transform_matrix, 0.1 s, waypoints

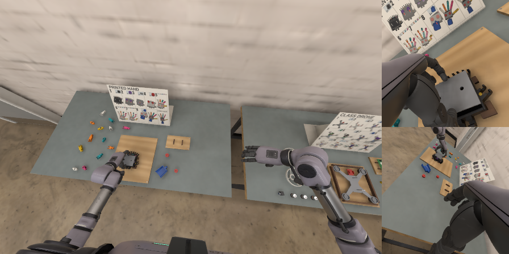R 340 -300 299, 0 1 -100, 18 98 1, 96, tips 15 -12 123, 26 105 124, 5 106 125, -16 106 122, -40 102 103. L 300 457 59, 0 0 -100, -99 -12 0, 37, tips 14 -12 115, 24 -82 118, 5 -45 63, -12 -43 56, -28 -41 51. Base. Camera 218 6 944, 39 4 -92, 11 -99 0
right matrix: -0.984 0.176 0.002 0.340 0.176 0.984 0.005 -0.300 -0.001 0.005 -1.000 0.299; gripper: 0.096; thumb: 0.015 -0.012 0.123; index: 0.026 0.105 0.124; middle: 0.005 0.106 0.125; ring: -0.016 0.106 0.122; little: -0.040 0.102 0.103
left matrix: 0.119 -0.993 0.001 0.300 -0.993 -0.119 0.001 0.457 -0.001 -0.001 -1.000 0.059; gripper: 0.037; thumb: 0.014 -0.012 0.115; index: 0.024 -0.082 0.118; middle: 0.005 -0.045 0.063; ring: -0.012 -0.043 0.056; little: -0.028 -0.041 0.051
base: 0.000 0.000 0.000

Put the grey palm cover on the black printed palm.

right matrix: -0.983 0.183 0.001 0.340 0.183 0.983 0.002 -0.299 -0.001 0.002 -1.000 0.299
left matrix: 0.118 -0.993 0.000 0.300 -0.993 -0.118 0.001 0.458 -0.001 0.000 -1.000 0.057; gripper: 0.021; thumb: 0.016 -0.023 0.113; index: 0.023 -0.071 0.116; middle: 0.005 -0.045 0.064; ring: -0.012 -0.042 0.057; little: -0.027 -0.040 0.052
base: 0.000 0.000 -0.001
